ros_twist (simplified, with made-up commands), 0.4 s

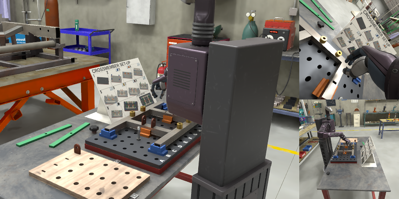R 481 -254 140, 3 -5 -100, 96 29 2, 15, tips 13 25 104, 20 53 105, 6 53 105, -8 34 55, -18 33 50. Base. Camera -555 768 588, 70 -65 -31, -67 -74 3

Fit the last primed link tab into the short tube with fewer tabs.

twist: {linear: {x: 0.148, y: 0.185, z: 0.002}, angular: {x: 0.00, y: 0.01, z: 0.30}}
gripper: {position: 0.016}
thumb: {thumb_x: 0.000, thumb_y: 0.000, thumb_z: 0.000}
index: {index_x: 0.000, index_y: 0.000, index_z: 0.000}
middle: {middle_x: 0.000, middle_y: 0.000, middle_z: 0.000}
ring: {ring_x: 0.000, ring_y: 0.000, ring_z: 0.000}
little: {little_x: 0.000, little_y: 0.000, little_z: 0.000}
cmd_vel: {linear: {x: 0.000, y: 0.000}, angular: {z: 0.000}}
